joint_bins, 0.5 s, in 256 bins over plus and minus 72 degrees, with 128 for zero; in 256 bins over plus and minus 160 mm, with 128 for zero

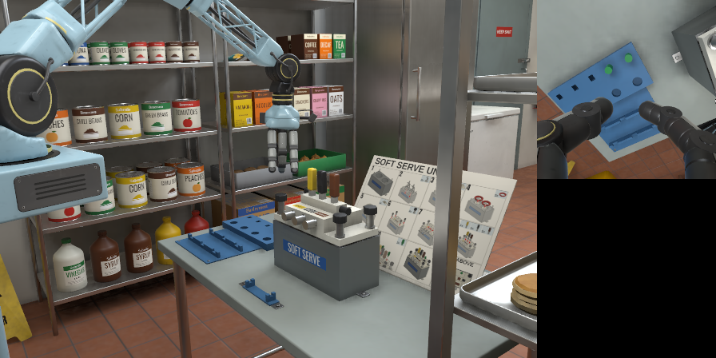R joints -25 51 -34 87 35 54 113, 805 47 242, -3 3 -100, -71 -71 0, 28, tips 0 -27 176, 30 121 160, 0 24 178, -30 125 157. Torso joints 615. Base. Camera -203 -892 527, 69 68 -23, 70 -72 -3

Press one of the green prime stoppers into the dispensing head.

126 149 132 116 131 121 138 47 128 128 128 128 128 128 128 128 128 128 128 128 128 128 128 128
